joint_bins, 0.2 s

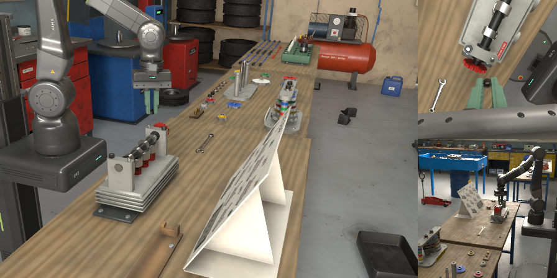R joints -20 10 110 0 60 -101, 378 44 1010, 0 0 -100, -86 -52 0, 12. Torso joints 445. Base. Camera 840 -980 1400, -24 89 -40, 96 28 5

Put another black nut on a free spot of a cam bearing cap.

140 128 127 128 129 70 1 128 128 128 128
